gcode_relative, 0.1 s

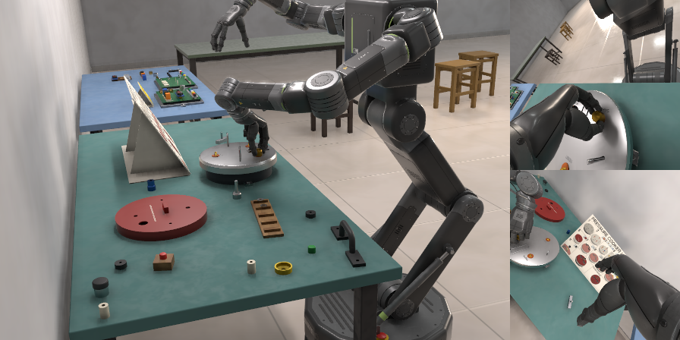R 394 -347 358, 0 0 -100, 94 34 0, 96, tips 15 -12 123, 21 106 124, 4 106 125, -13 107 122, -28 104 102. L 417 -1 84, 0 0 -100, 74 67 0, 18, tips 15 -31 124, 24 -63 126, 6 -66 125, -10 -40 65, -21 -39 59. Base. Camera 841 1575 609, -24 -91 -34, -96 27 -5

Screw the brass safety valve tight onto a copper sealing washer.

T2 G91 G1 X0.0 Y0.0 Z0.0 A0.0 B0.0 C-7.4 S0.4
T2 M100 (index) -0.5 1.0 -0.7
